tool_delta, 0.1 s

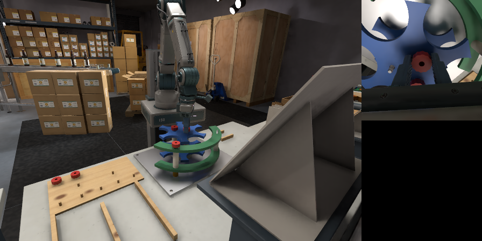R 32 317 729, 0 100 0, -18 0 -98, 31. Base. Camera 470, 1 36 93, 100 -2 0

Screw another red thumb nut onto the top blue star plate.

R500500501500500565469 B500500500
